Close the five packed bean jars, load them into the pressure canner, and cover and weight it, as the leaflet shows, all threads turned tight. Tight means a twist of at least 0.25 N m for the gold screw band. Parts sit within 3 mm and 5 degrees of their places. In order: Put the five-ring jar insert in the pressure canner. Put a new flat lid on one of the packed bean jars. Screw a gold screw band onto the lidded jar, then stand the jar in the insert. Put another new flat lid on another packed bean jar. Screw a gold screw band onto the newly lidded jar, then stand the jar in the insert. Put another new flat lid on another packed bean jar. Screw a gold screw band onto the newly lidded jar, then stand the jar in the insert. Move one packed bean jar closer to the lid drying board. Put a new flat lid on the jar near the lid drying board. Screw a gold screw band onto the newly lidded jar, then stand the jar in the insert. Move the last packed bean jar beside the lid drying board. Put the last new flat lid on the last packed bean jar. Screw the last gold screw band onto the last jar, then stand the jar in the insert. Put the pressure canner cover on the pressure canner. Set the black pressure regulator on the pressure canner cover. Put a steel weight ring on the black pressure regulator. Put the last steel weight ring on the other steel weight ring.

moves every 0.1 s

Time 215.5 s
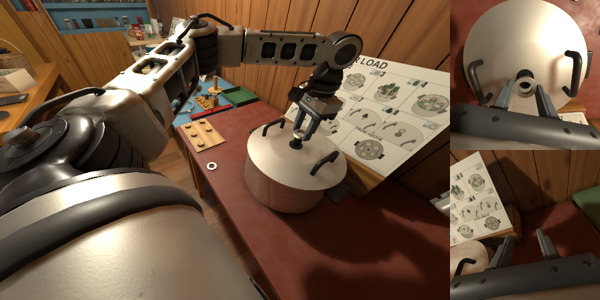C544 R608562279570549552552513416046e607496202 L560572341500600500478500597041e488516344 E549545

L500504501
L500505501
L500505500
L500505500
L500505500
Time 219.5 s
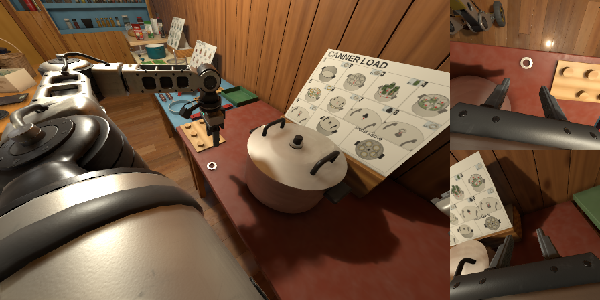C544 R608561279570549552552513416046e607496202 L490593356500600499459501591058e423530333 E549545

L489556503500497500500
L494549502500497500500
L497538501
L499524500501499500500
L500510500
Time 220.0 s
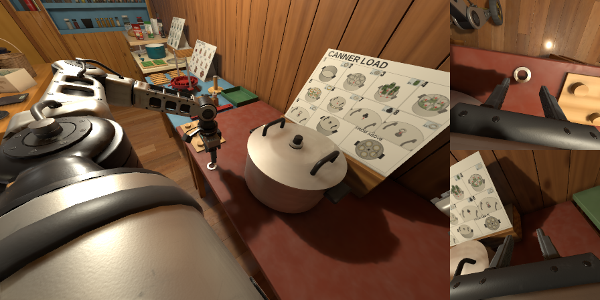C544 R608561279570549552552513416046e607496202 L487614357500600500456500590058e424531334 E549545

L500502500
hold
hold
L500511497
L501523494
L501526495e511501508
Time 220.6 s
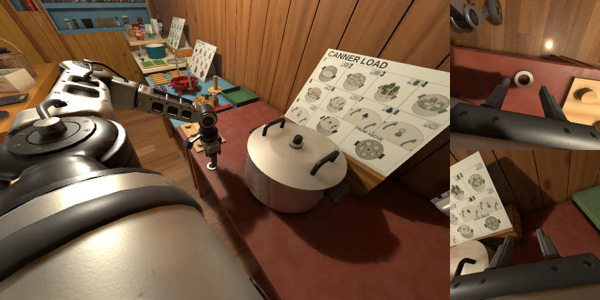C544 R608561279570549552552513416046e607496202 L487621355500600500456500590058e426532335 E549545

L501522498e510501507
L500517500e509501506
L499513500
L500507500
hold
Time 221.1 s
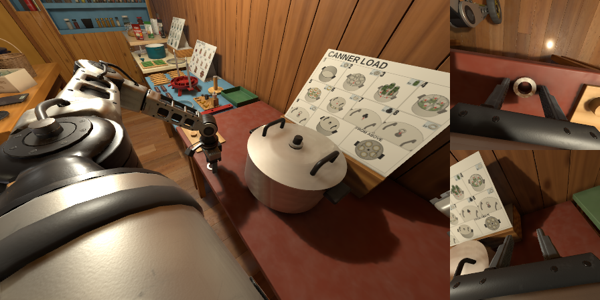C544 R608562279570549552552513416046e607496202 L488628355500600500456500590058e430533338 E549545

hold
hold
L500500500500500500478
hold
hold
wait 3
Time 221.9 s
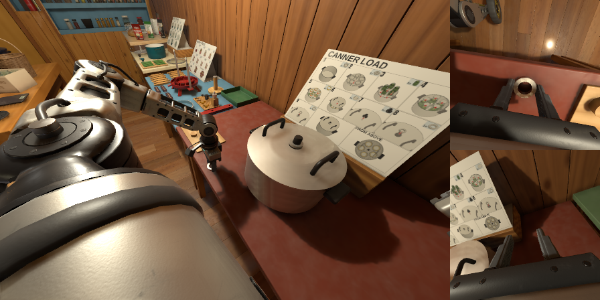C544 R608562279570549552552513416046e607496202 L488628355500600500456500590041e430533338 E549545

L500493500
L500480500
L501464500500501500500
L503450499499503500500
L505442499499505500500
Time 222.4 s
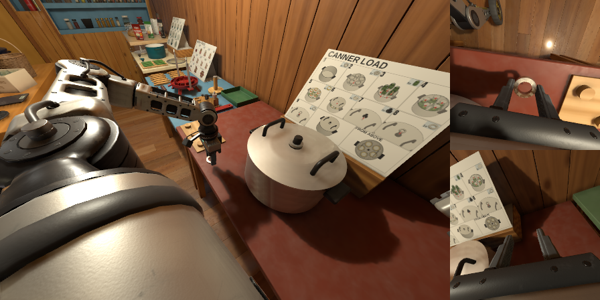C544 R608562279570549552552513416046e607496202 L488613355500600500458500591041e424531334 E549545

L508440498500506500500
L513440498500506501500
L518441497500506501500
L526445495500507500500
L535451493499508500500
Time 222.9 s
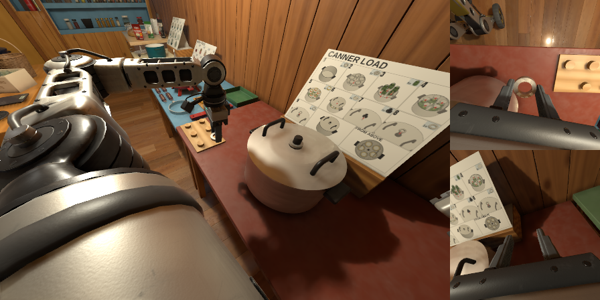C544 R608562279570549552552513416046e607496202 L496582353501600500468500595041e426528335 E549545

L544459492499508501500e541481522
L551469491500508501500e548477521
L556479490500507500500e551477517
L559489488500507499500e554482513
L561496488500507499500
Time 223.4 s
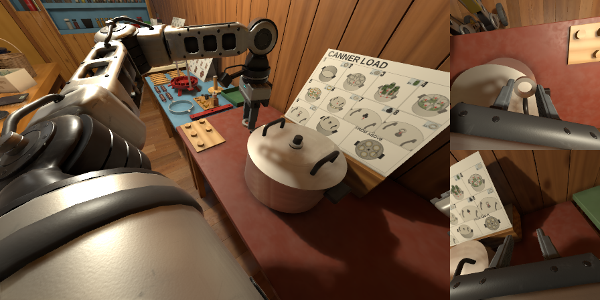C544 R608561279570549552552513416046e607496202 L524566348499600499482500598041e452517345 E549545

L561501488500506499500
L560504489500506499500
L558506489501505499500
L550508491501503499500
L536511494500502500500
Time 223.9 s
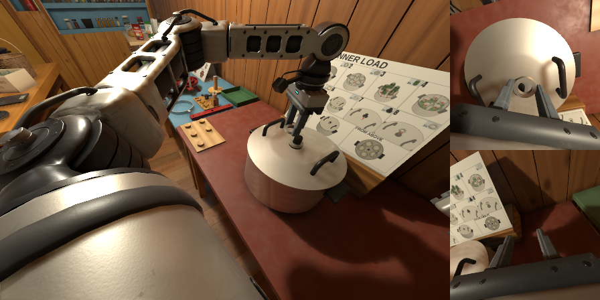C544 R608561279570549552552513416046e606496202 L555568342500600500492500600041e483515345 E549545

L520511497
L507506499500500499500
hold
hold
L500500501
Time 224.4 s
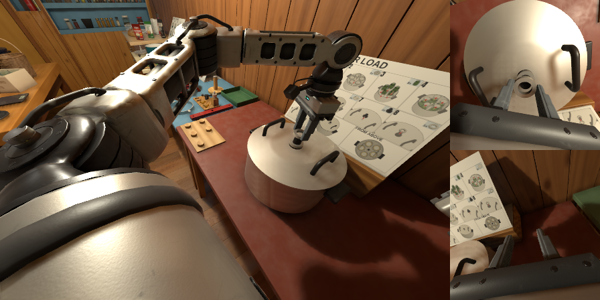C544 R608561279570549552552513416046e607496202 L560571341500600500493500600041e488517344 E549545

L501501501
L501503501
L500505501
L500505500
L500505500
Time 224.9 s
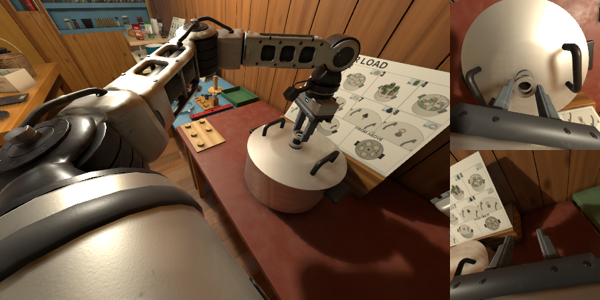C544 R608561279570549552552513416046e607496202 L560573341500600500493500600041e488517344 E549545

L500505500
L499506500e500499500
L499505500
L500504500
L500505500
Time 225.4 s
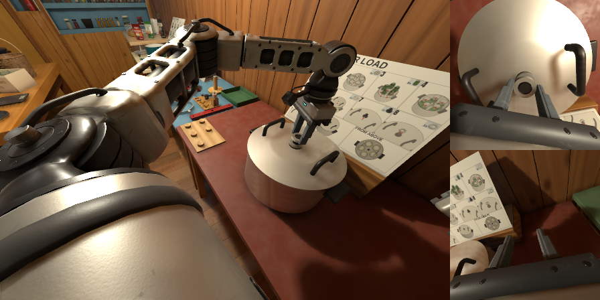C544 R608561279570549552552513416046e607496202 L560576341500600500493500600041e488518344 E549545

L500506500
L500505500
L500505500
L500505500
L500504500
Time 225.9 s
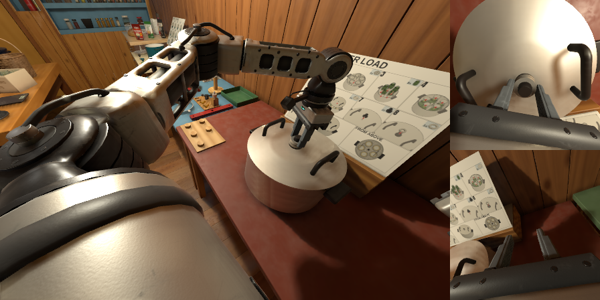C544 R608561279570549552552513416046e607496202 L560579341500600500493500600041e488519344 E549545

hold
hold
L500500500500500500517
hold
hold
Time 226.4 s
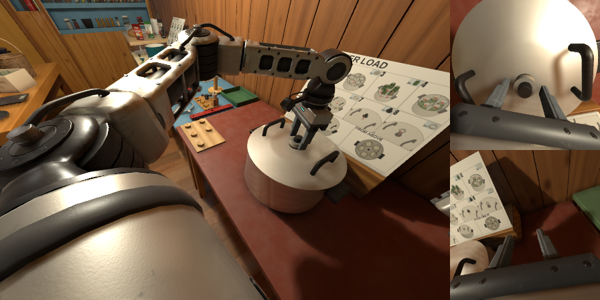C544 R608561279570549552552513416046e607496202 L560579341500600500493500600058e488519344 E549545

hold
L500498500
L500486500
L500471500
L498457500
L493452502e494478497
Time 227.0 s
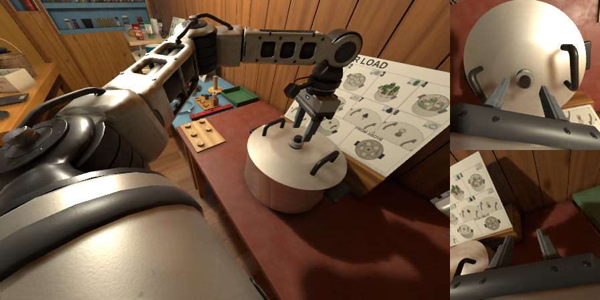C544 R608561279570549552552513416046e607496202 L560568341500600500492500600058e488515344 E549545

L478457506e480481501
L463467511e466487504
L453478514
L451485514
L457489512
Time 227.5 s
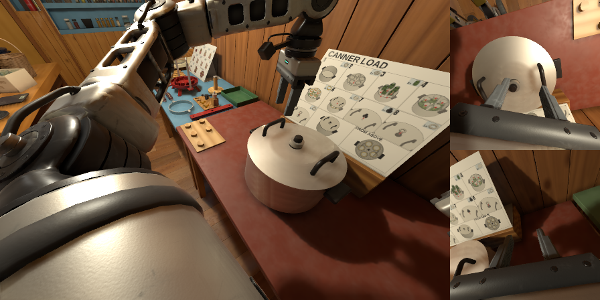C544 R608562279570549552552513416046e607496202 L541551347500600500493500600058e469510345 E549545

L467492509
L482495505
L494499502
hold
hold
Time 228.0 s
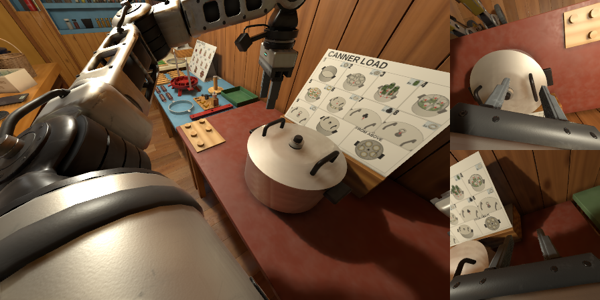C544 R608562279570549552552513416046e607496202 L531549350500600500493500600058e461511345 E549545

L500500500
hold
hold
hold
hold
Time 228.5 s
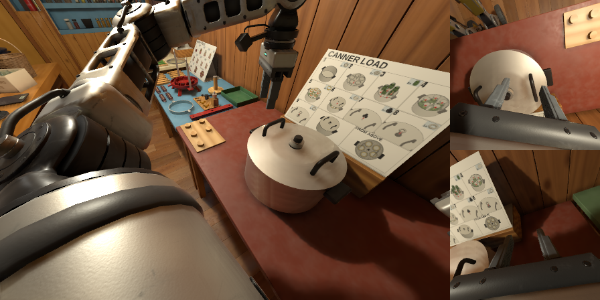C544 R608562279570549552552513416046e607496202 L531549350500600500493500600058e461511345 E549545

hold
hold
hold
hold
hold
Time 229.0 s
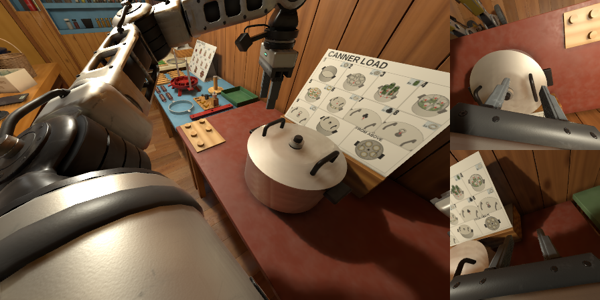C544 R608562279570549552552513416046e607496202 L531549350500600500493500600058e461511345 E549545

done
